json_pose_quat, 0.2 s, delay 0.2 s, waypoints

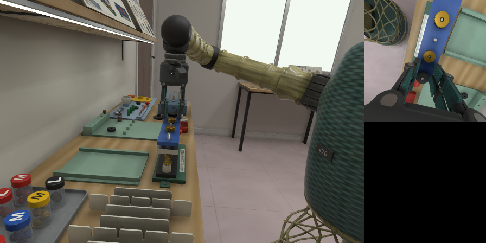R 594 -168 138, -1 -1 -100, 100 -7 -1, 32. Base. Camera 616 494 315, -8 -95 -30, -100 6 7
{"arm": {"position": [0.594, -0.168, 0.138], "rotation": [0.002, 0.730, 0.683, -0.009], "gripper": 0.032}, "base": [0.000, 0.000, 0.000]}

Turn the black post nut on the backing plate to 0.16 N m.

{"arm": {"position": [0.590, -0.174, 0.138], "rotation": [0.004, 0.715, 0.699, 0.001], "gripper": 0.035}, "base": [0.000, 0.000, 0.002]}
